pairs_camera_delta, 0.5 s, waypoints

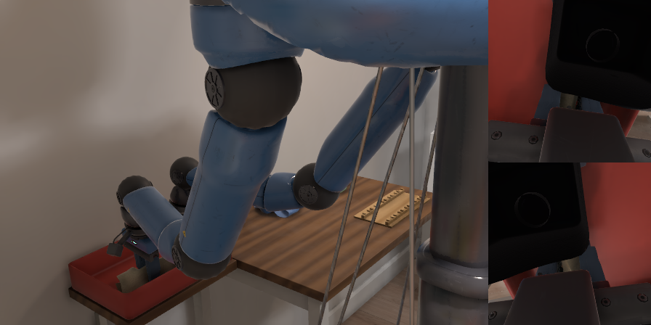R -158 235 1382, -11 94 31, -75 -28 60, 24. L -219 259 1318, 5 87 48, 74 29 -60, 24. Base. Camera 702, -5 -94 -33

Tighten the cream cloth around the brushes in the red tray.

R: position x=+1 y=+0 z=-1 rotation rx=-0.6 ry=+0.5 rz=-0.7 grip=+15 | L: position x=-1 y=+1 z=+0 rotation rx=-1.0 ry=+0.2 rz=-0.6 grip=+15 | base forward=+0 left=+0 turn_left=+0.0
